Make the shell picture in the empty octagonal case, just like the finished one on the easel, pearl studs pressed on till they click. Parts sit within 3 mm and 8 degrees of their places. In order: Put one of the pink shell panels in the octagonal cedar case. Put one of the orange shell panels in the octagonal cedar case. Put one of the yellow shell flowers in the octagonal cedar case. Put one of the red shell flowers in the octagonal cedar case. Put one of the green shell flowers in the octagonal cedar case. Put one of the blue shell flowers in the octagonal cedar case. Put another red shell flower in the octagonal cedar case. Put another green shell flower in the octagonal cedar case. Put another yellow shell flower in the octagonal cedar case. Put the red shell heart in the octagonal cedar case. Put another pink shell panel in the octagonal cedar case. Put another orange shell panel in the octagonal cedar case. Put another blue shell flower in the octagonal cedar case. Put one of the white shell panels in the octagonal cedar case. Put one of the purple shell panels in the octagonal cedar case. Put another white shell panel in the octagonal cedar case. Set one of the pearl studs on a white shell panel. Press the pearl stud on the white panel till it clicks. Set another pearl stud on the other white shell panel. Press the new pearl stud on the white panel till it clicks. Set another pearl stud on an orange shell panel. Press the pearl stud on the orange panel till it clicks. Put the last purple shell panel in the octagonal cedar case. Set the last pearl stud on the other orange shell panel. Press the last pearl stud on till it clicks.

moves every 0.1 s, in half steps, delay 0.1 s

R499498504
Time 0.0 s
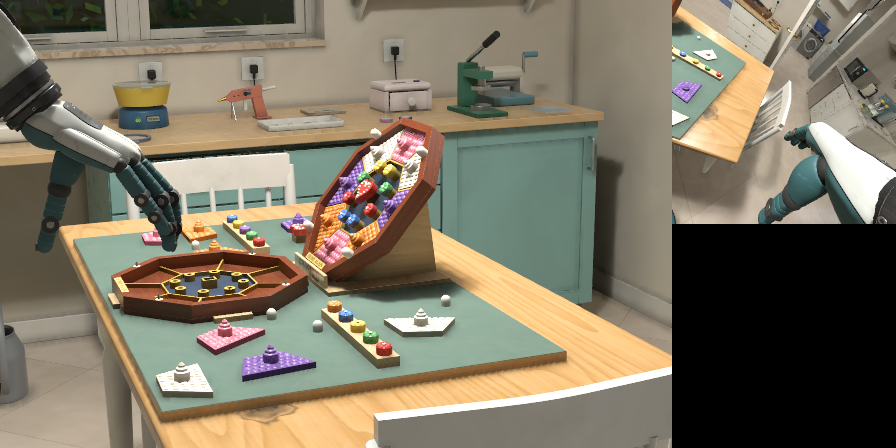C514 R439571508500600500599500512096t515488623i521606624m504606625r487607622l472604602e385476446

R499492504
R500482502e495490495
R500472502e497480496
R499470504e499476496
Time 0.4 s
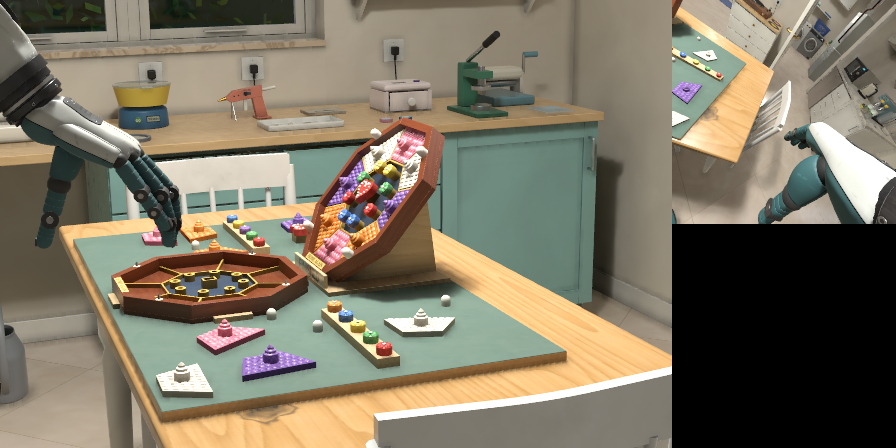C514 R439568508500600500599500512096t515488623i521606624m504606625r487607622l472604602e385473446

hold
hold
hold
hold
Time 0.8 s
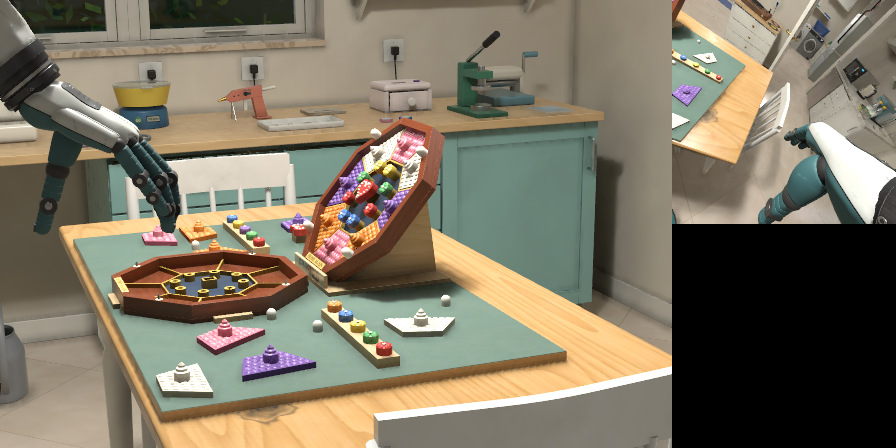C514 R439567509500600500599500512096t515488623i521606624m504606625r487607622l472604602e385471446

hold
hold
B501502503
B502508510
B505515521
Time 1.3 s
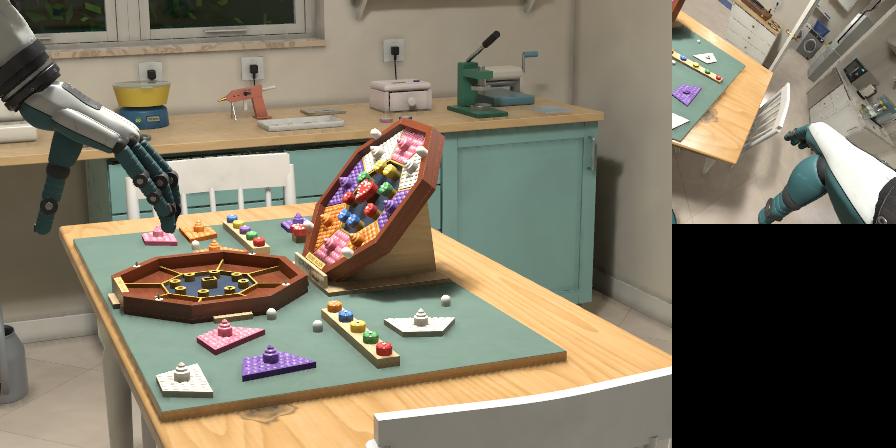C514 R439566509500600501599500512096t515488623i521606624m504606625r487607622l472604602e387471448

B507523531
B509530541
B511537550
B513543558
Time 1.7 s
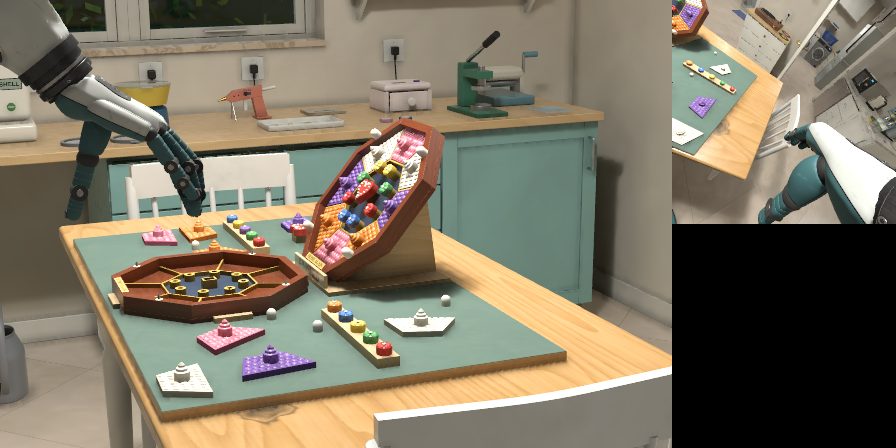C514 R445566532500600500597500523096t515488623i521606624m504606625r487607622l472604602e402470469

B513548565
B514551569
B515554574
B515557578
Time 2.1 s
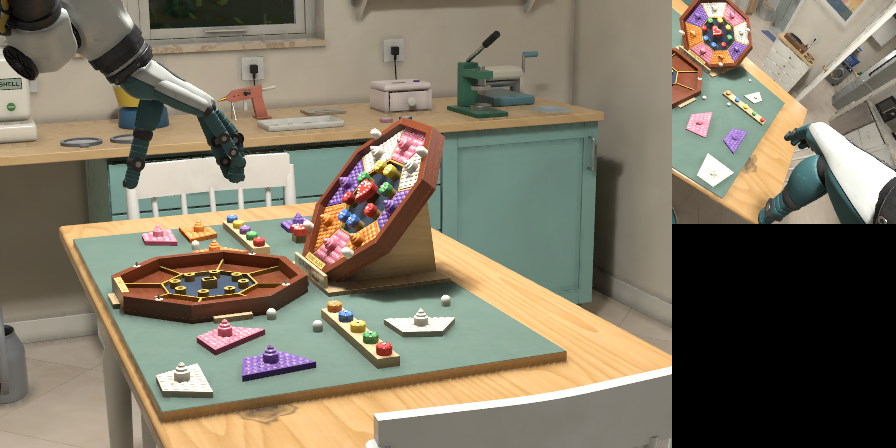C514 R450566571500600500592500539096t515488623i521606624m504606625r487607622l472604602e417470496

B515559579
B515559579
B515557577
B515555575
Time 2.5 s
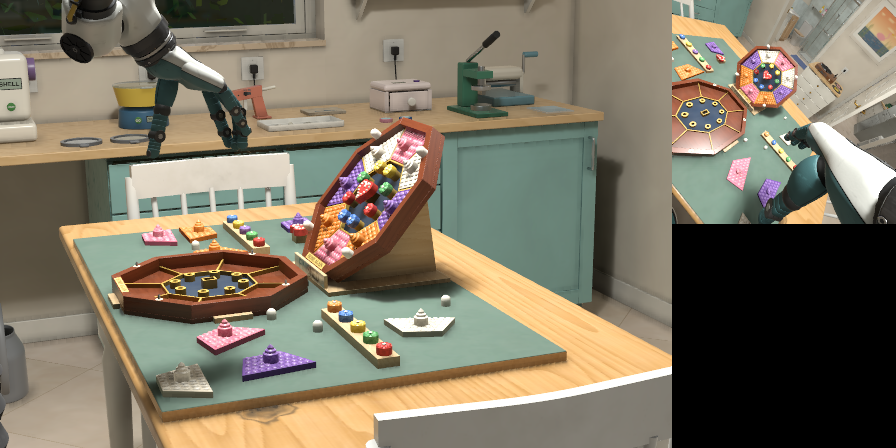C514 R445566631500600500578500563096t515488623i521606624m504606625r487607622l472604602e433471555

B514551569
B512547564
B512543559
B511537551
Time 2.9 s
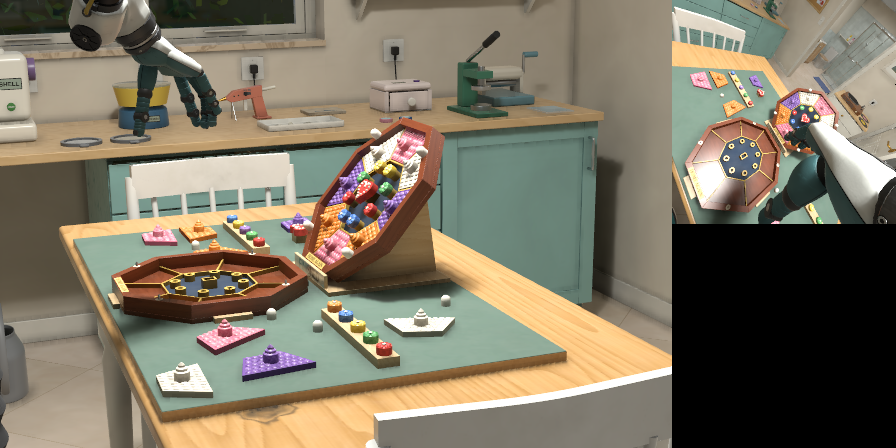C514 R429567674500600500563500578096t515488623i521606624m504606625r487607622l472604602e433472595

B509530541
R500498498 B507523531
B505516522
B502508511
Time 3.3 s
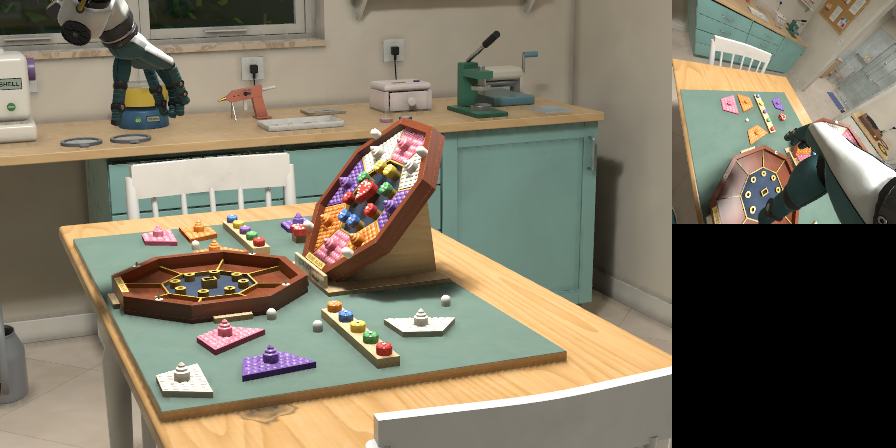C514 R416567697500600500554500584096t515488623i521606624m504606625r487607622l472604602e431472615

hold
hold
hold
hold
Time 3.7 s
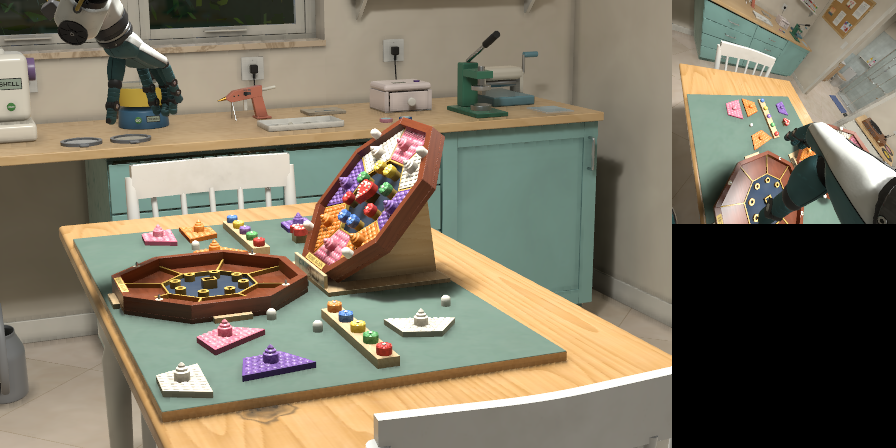C514 R416567698499600500553500585096t515488623i521606624m504606625r487607622l472604602e430472617

hold
R495498505
R500498502
R504500499
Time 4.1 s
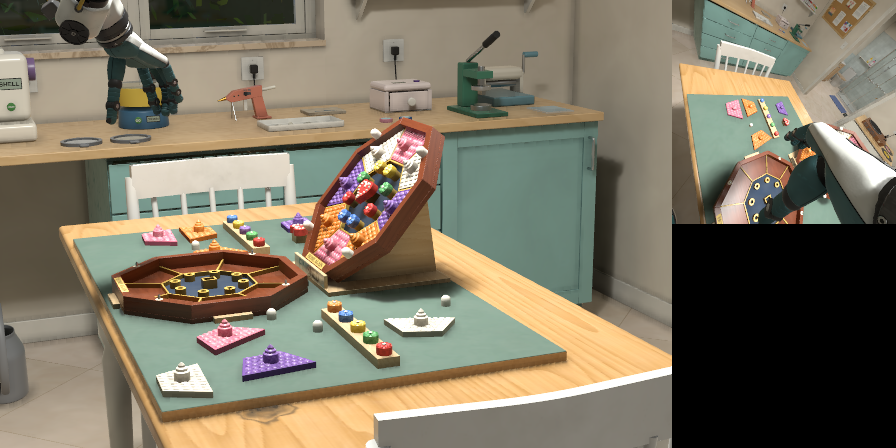C514 R415566699500600500553500585096t515488623i521606624m504606625r487607622l472604602e430471617

R511500495498498498500
R517502494496496497500
R523504493494496497500
R527508492492496497500
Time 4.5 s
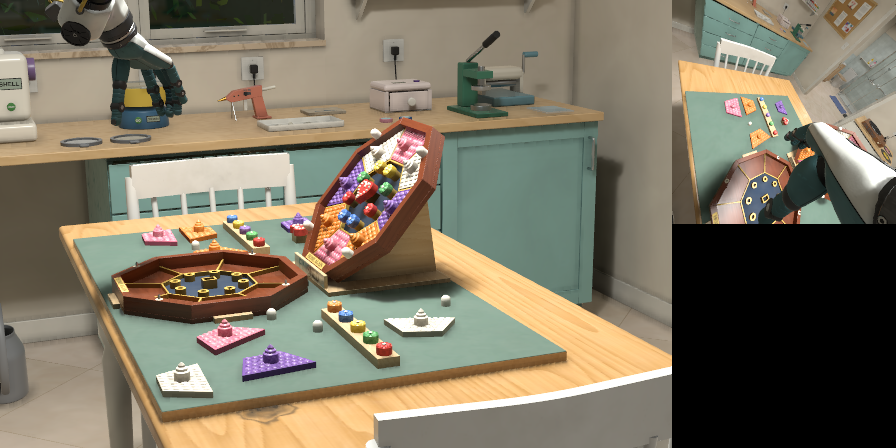C514 R418567697501600498551501586096t515488623i521606624m504606625r487607622l472604602e431474614

R532510488493494495500
R538512487492492497500
R541514481490492497500
R541518479490490497500
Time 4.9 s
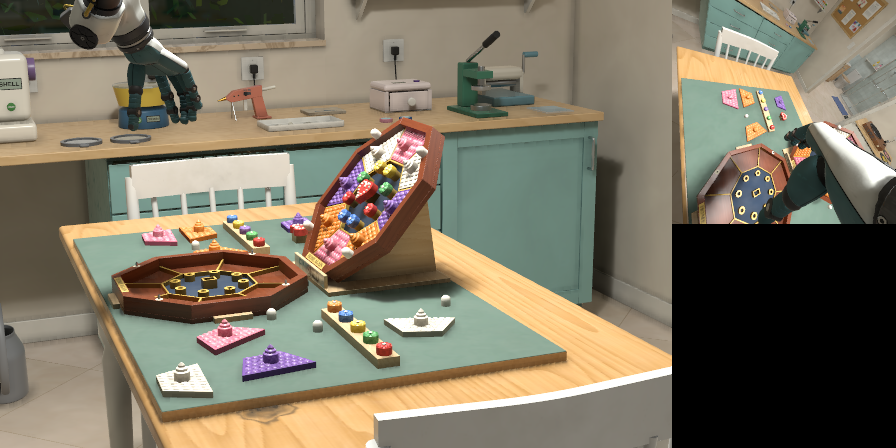C514 R426570694503600493547505588096t515488623i521606624m504606625r487607622l472604602e432480608

R539520477490488499500
R540524475492486501500
R538526473492484501500
R536530471494484501500
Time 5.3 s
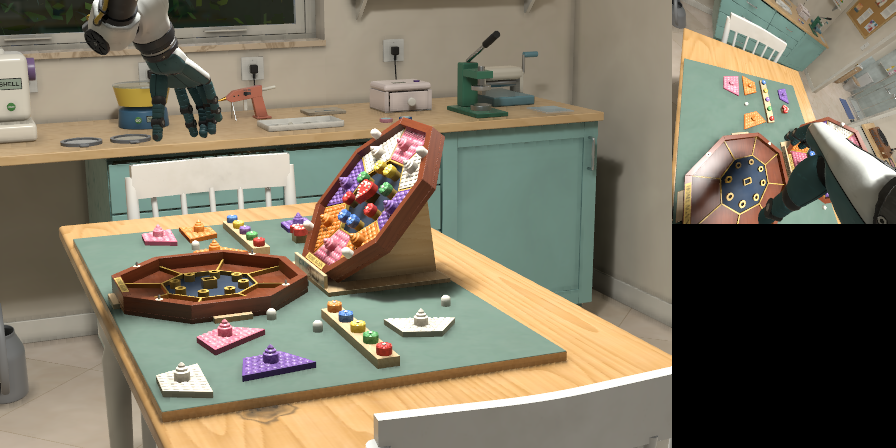C514 R435575689504599487539511591096t515488623i521606624m504606625r487607622l472604602e431489599

R534532472494482503500
R528536473496482503500
R524536475499480504500
R517538476501480506500
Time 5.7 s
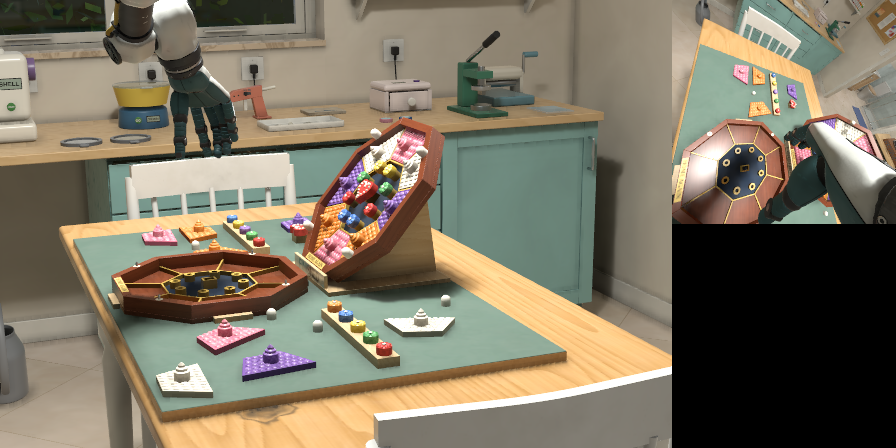C514 R441581683504599484529514595096t515488623i521606624m504606625r487607622l472604602e430497594

R515540478503480504500
R511540479503480504500
R506540483505480505500e483554478
R504538486508480503500e482552481
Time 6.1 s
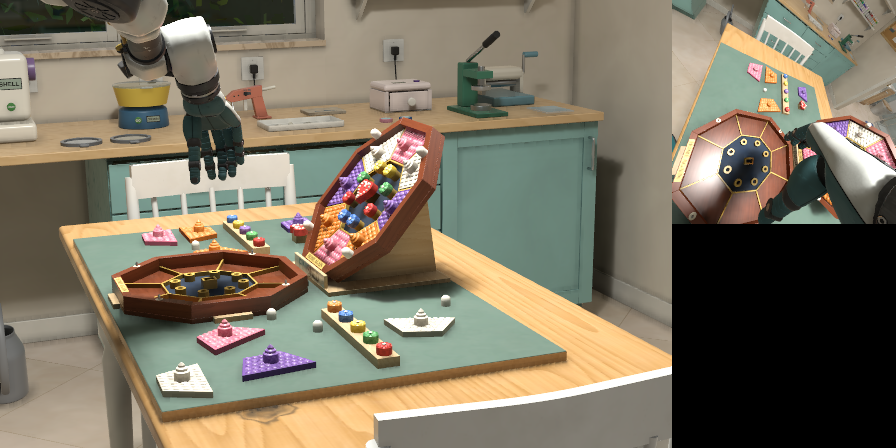C514 R445591678501599487513513598096t515488623i521606624m504606625r487607622l472604602e426513586

R501534490510482501500e482550483
R499532494510484501500e482544487
R497530496508486501500
R494528497508488501500
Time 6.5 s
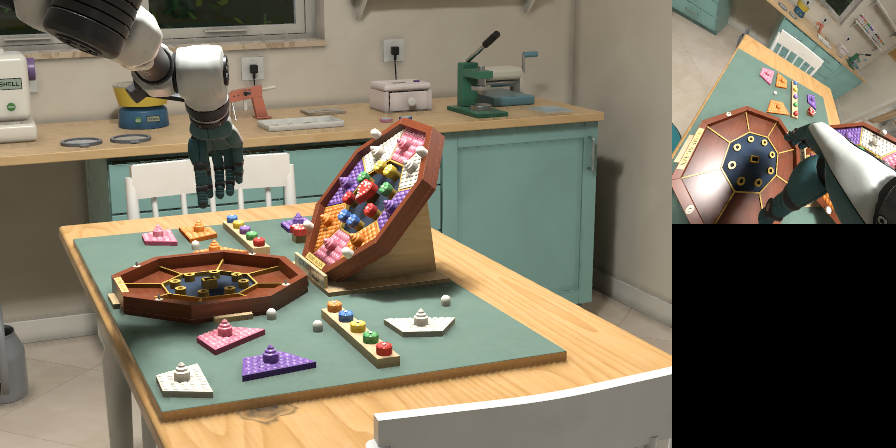C514 R445598676501600493502507600096t515488623i521606624m504606625r487607622l472604602e423520583

R494520499508490501500
R496516499506492501500
R496512499504494501500
R496508501504498501500
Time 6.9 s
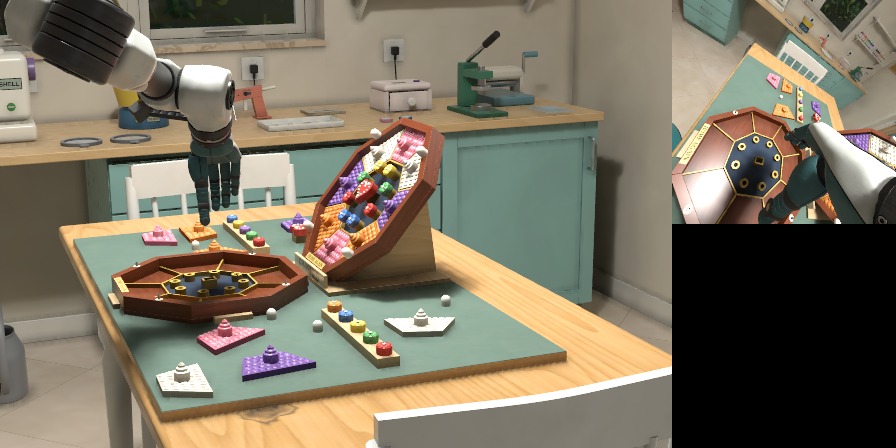C514 R444603675500600499494501600096t515488623i521606624m504606625r487607622l472604602e420528582

hold
hold
hold
R498498502500498500500
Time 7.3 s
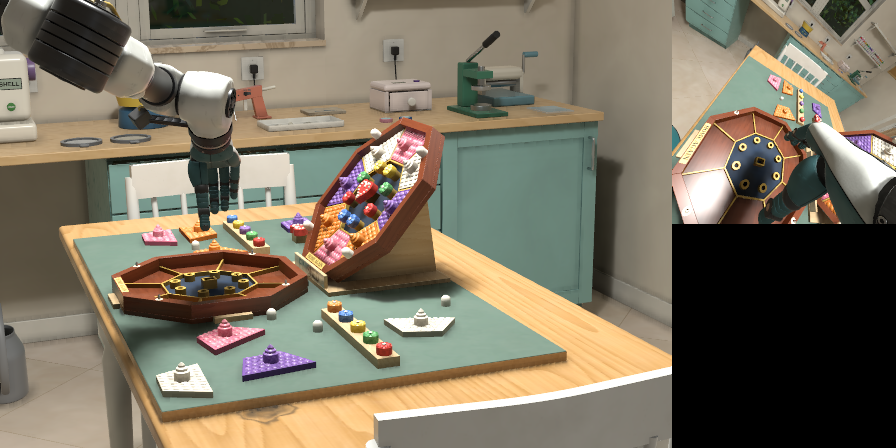C514 R444604675500600500493500600096t515488623i521606624m504606625r487607622l472604602e419529582

hold
hold
Ri501500500m501500500r500484501l500495502
Ri502500500r500456492l502471507
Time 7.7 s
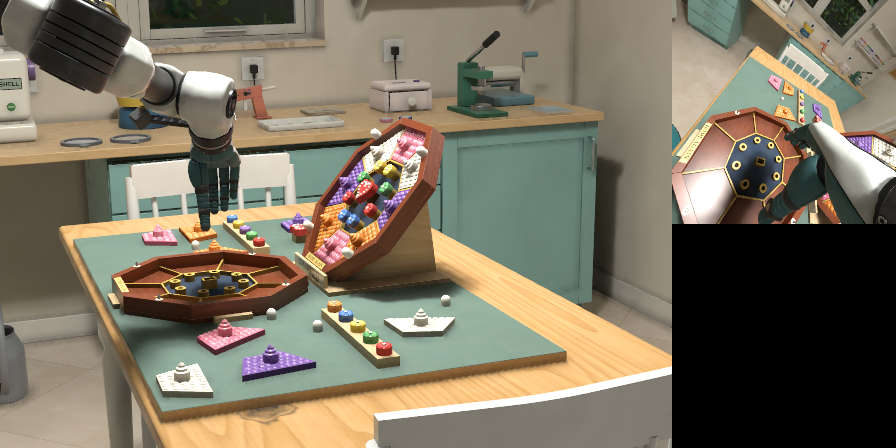C514 R444604675500600500492500600096t515488623i521606624m504606625r487604622l472603603e419529582

Rm502500500r502437465l506442492
Ri502500500r503451448l507441464
Rr503476456l505465455
Rr501496478l501492466
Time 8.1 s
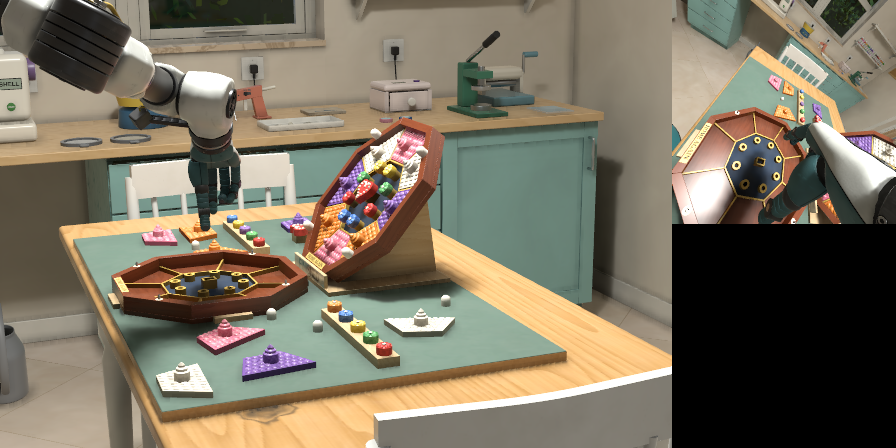C514 R444604675500600500492500600096t515488623i523605624m506606625r490541581l479540585e419529582

Rl500500485
R498498500t500503501i500496501m500496500r500501496l501500494
R501502490500492500500t500512501i500485501m500488500
R503508476498478500500m500488500l500500499
